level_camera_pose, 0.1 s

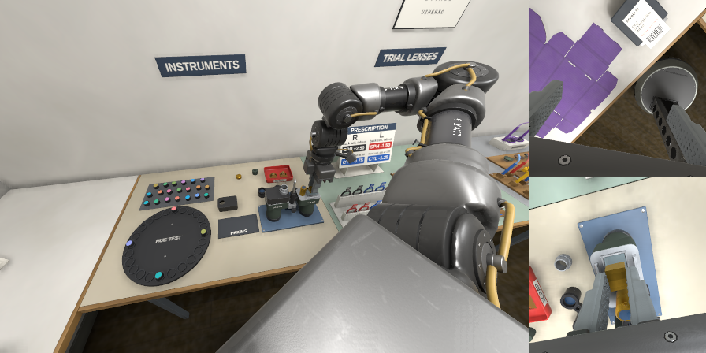R 168 452 416, 0 100 0, 17 0 -98, 19. L -613 195 -164, 0 100 0, 78 0 63, 110. Base. Head -39 44. Camera 1464, 0 70 72, 100 0 0
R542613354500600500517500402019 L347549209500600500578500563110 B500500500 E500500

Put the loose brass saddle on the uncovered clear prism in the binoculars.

R542613354500600500517500401036
